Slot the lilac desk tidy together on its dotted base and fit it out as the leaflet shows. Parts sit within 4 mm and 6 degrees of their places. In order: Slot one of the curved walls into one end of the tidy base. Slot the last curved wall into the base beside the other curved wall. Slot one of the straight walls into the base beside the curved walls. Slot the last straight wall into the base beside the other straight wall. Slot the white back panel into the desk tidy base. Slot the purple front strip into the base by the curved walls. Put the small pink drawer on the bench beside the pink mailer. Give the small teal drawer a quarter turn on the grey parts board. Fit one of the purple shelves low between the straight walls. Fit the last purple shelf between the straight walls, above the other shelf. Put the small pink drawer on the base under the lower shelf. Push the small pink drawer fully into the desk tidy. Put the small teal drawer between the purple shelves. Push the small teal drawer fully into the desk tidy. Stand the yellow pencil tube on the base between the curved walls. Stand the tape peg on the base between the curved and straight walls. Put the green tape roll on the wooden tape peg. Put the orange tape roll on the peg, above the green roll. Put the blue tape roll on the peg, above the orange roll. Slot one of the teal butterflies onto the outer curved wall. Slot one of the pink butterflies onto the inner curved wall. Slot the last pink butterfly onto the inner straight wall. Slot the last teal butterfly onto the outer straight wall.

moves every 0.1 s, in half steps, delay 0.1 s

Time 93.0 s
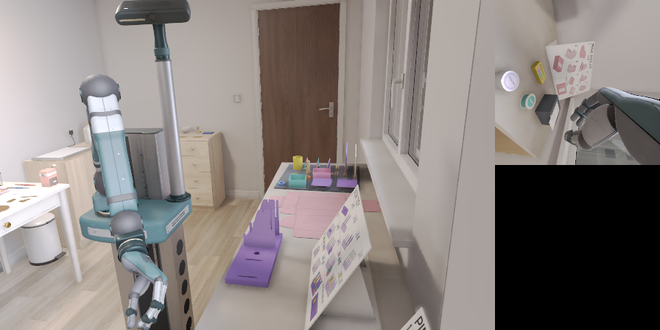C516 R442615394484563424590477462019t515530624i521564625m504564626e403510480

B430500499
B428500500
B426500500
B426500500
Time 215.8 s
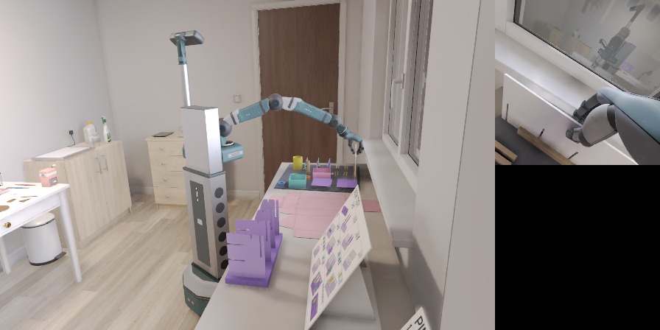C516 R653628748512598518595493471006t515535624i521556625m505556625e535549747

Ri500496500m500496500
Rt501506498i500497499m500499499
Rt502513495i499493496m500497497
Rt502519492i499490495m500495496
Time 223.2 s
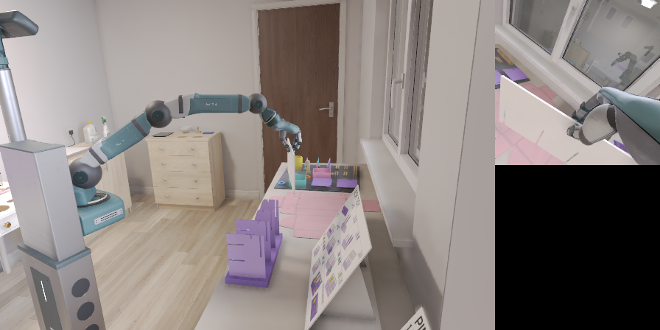C516 R539579584508598521599493493000t515538624i522552625m504553625e417535553

B448502472
B453502475
B460502479
R500500503 B467501483
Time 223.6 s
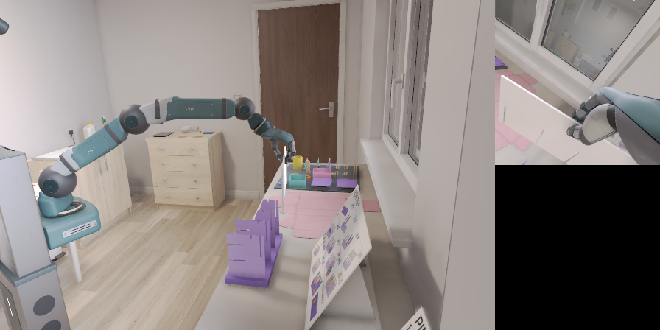C516 R527579542510598520598493483000t515538624i522552625m504553625e404535527

R499500504 B474501488
B481501491
R502502501 B489501494
hold
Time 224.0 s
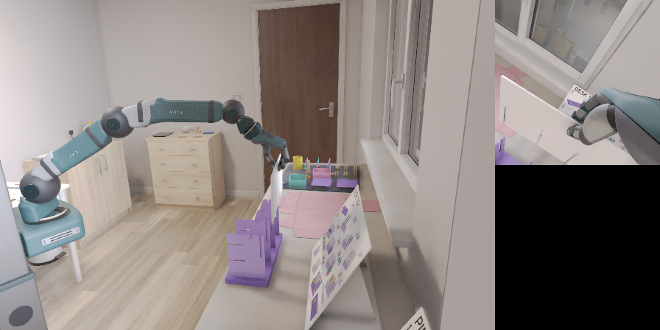C516 R520579524511597519597493478000t515538624i522552625m504553625e397534514

hold
hold
hold
hold
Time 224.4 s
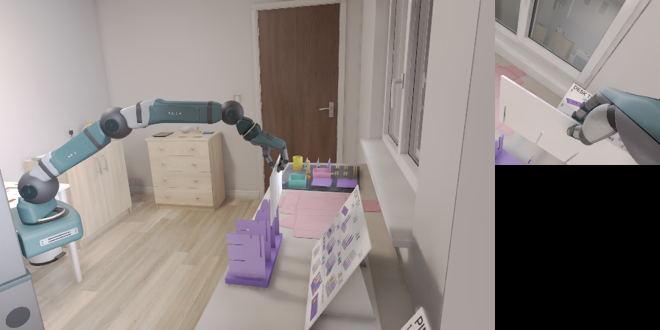C516 R520579524511598519597493478000t515538624i522552625m504553625e396535513

Ri498488494
hold
hold
B502500500
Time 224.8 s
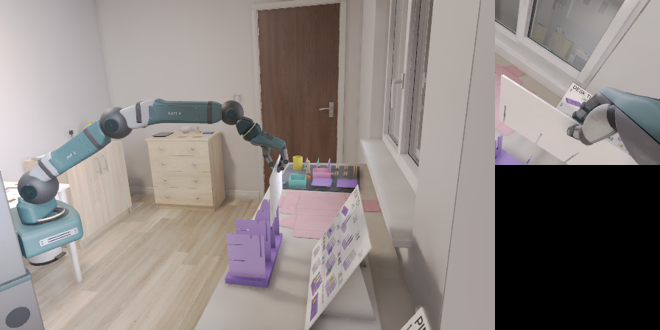C516 R520579523511598519597493478000t515538624i521552625m504552625e396535513

B511500500
B521500500
B524500497
B516500494
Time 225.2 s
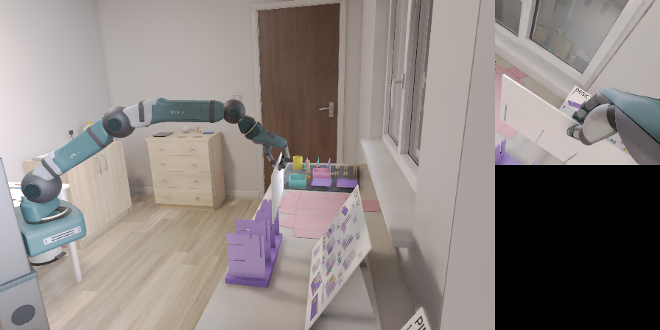C516 R522579528511597519597493479000t515538624i521552625m504552625e399535518

hold
hold
hold
hold
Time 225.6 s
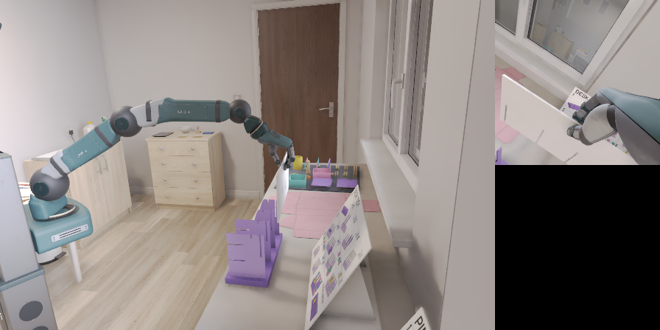C516 R525579528512597519597493477000t515538624i521552625m504552625e402535519

hold
hold
hold
hold
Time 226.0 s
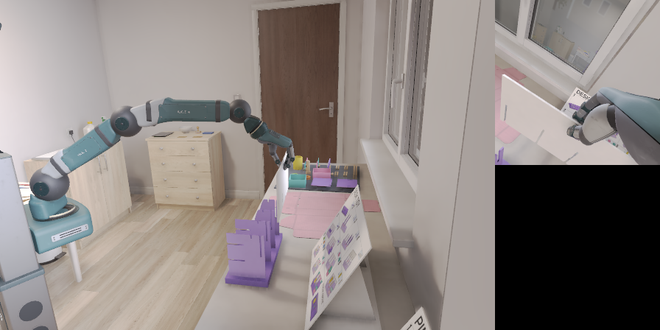C516 R526579529511598519597493478000t515538624i521552625m504552625e402535520

hold
R478498489
R456500479500502497500
R436504469500504497500
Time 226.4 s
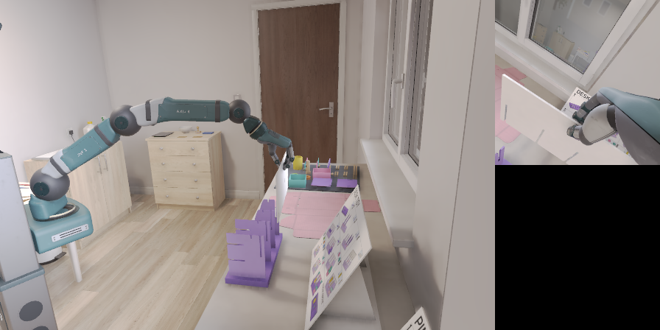C516 R524579529511598519597493478000t515538624i521552625m504552625e400532519

R433514467501504498500
R456532479500504500500
R481542492
R497530498
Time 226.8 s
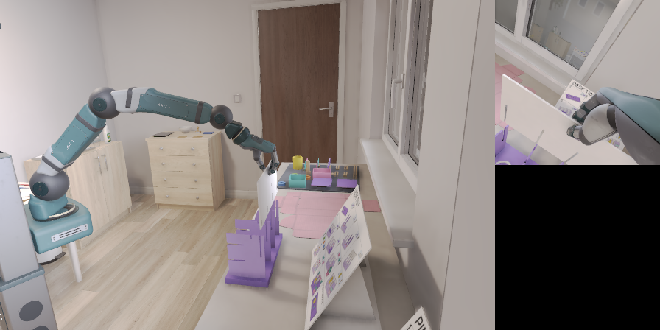C516 R512583523514597519596491475000t515538624i521552625m504552625e389519517

hold
hold
hold
R501508498
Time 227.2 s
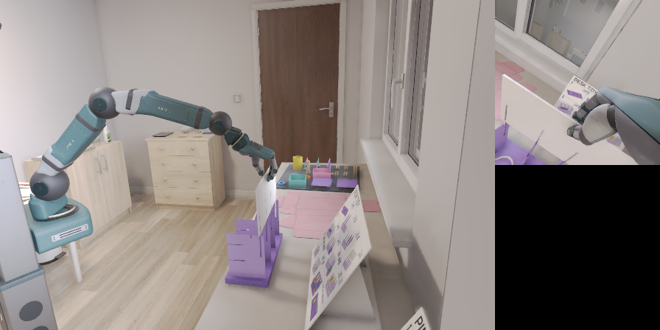C516 R511586522514597518596491475000t515538624i521552625m504552625e389519517

R498516499498500499500
R498522499
R498526499
R500534500500500500500
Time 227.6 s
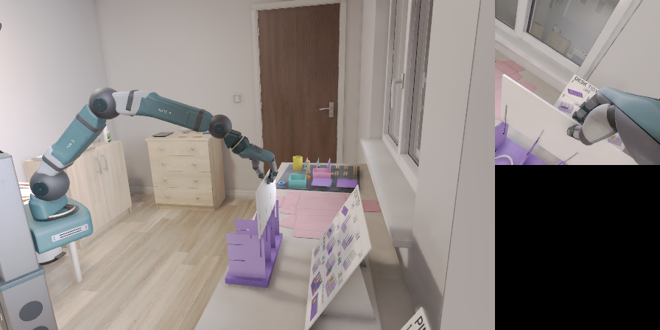C516 R511589522514597518596491475000t515538624i521552625m504552625e390520517

R500540500
R500544500
R500542500
R498540499
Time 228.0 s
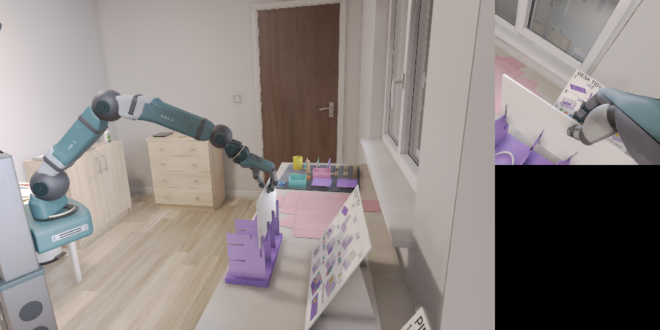C516 R511598522514597518596491475000t515538624i521552625m504552625e392522517

R498538499
R500522500501500498500
hold
hold
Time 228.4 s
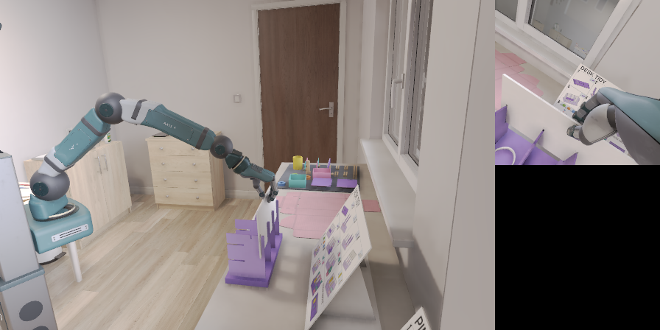C516 R511605522514597518596490475000t515538624i521552625m504552625e393524517

R498498499500500500500
R500500500
R500504500
R500510500500500503500
R500512500
